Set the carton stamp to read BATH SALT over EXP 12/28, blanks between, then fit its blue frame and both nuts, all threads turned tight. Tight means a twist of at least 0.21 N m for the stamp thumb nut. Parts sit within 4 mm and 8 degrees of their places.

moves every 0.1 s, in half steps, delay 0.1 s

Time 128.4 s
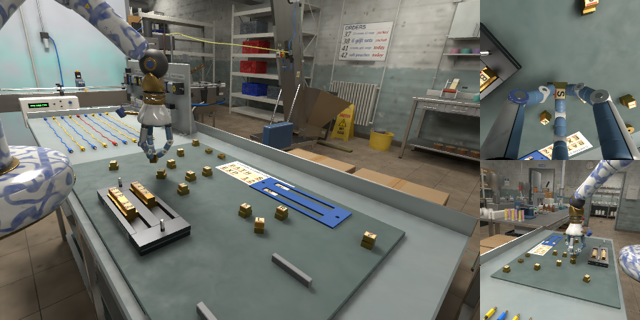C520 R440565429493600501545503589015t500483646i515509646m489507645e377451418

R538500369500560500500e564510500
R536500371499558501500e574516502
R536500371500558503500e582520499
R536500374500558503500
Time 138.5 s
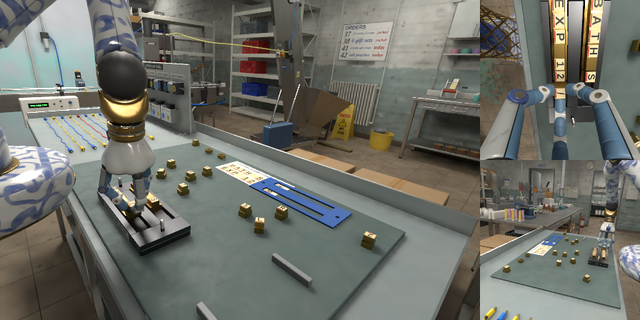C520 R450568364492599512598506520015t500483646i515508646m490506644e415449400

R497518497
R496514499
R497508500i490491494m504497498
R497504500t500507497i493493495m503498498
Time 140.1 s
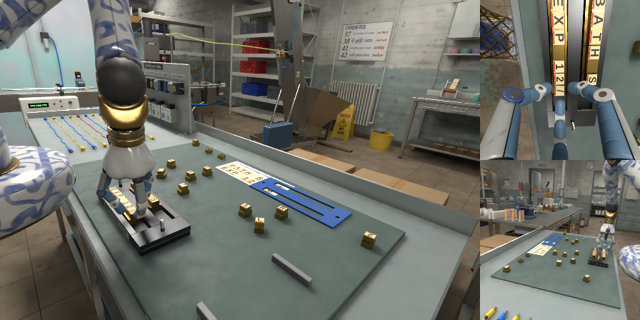C520 R450568365492599512598506518028t500477646i520511647m482510646e413448401

R549456498494550503500e500526531
R572480498492570503500e529556542
R592496497489588503500m499500500e547576543
R599502499489598503500e554584539
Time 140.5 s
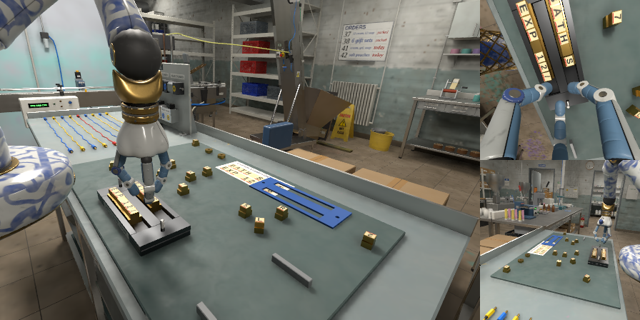C520 R462560365494599509597508479029t500477646i520511647m481511646e416454406

R602502498492604500500e557586530
R605502498493604499500e557584519
R605502498491604497500e555582509
R603502500493604496500e555580501
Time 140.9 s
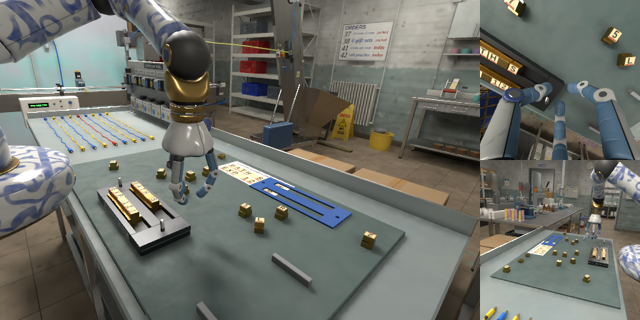C520 R483560365497600505558506419030t500477646i520511647m480511646e426469409

R603502500494604494500e556580493
R605502498496604493500e559578482
R603502497496602493500e558572472
R602502498497602492500e557568461
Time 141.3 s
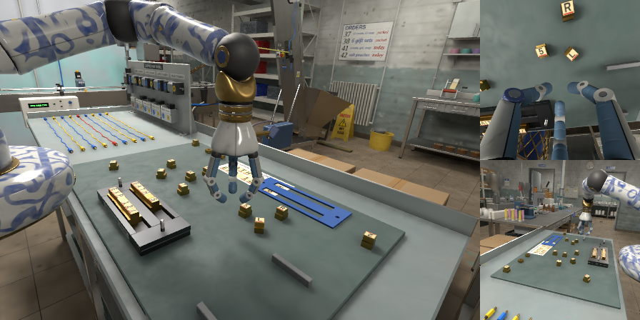C520 R505560365501600500488500401030t500477646i520511647m480511646e437482406

R602502498498604487500e557566452
R602502498498602487500e557562438
R592502500501594487500e557558430
R578502497501580487500
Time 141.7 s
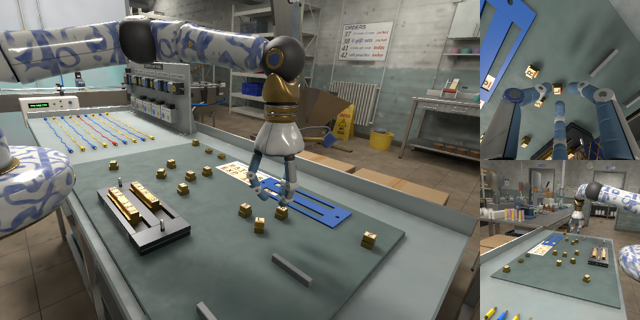C520 R524560366504600495431500428030t500477646i520511647m480511646e444489399

R554502496501558490500
R531502497501536493500
R511502497501518496500
hold
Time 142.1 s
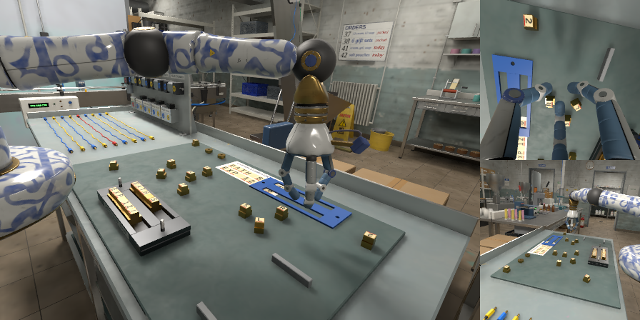C520 R537560366506600493407503464030t500477646i520511647m480511646e451495388

hold
hold
B501499500
B505494500
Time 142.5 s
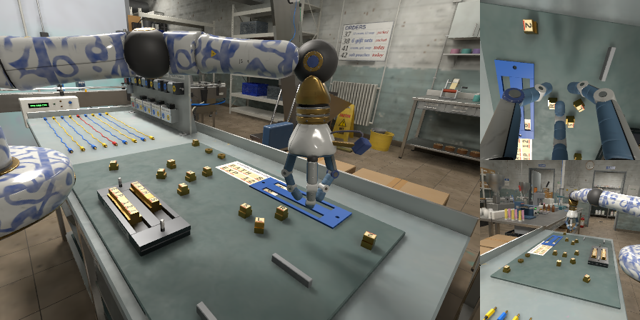C520 R538560366507599493406504467030t500477646i520511647m480511646e452495388

B513484500
B523472501
B530464501
B532461501
